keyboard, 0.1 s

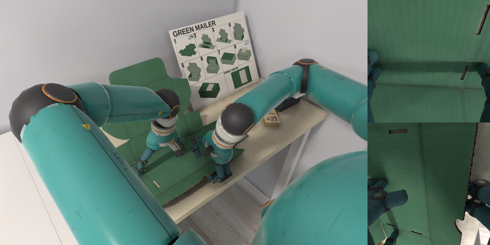R 68 586 517, -23 94 25, 58 34 -74, 49, tips 0 -33 130, 12 33 131, -12 33 131. L -61 599 549, -10 98 15, -79 2 -62, 126, tips 0 74 145, 12 -72 147, -12 -72 146. Base. Camera 617, 1 64 77, 100 -2 0

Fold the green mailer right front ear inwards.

R> a3 r8 w7 k1 j1 x1
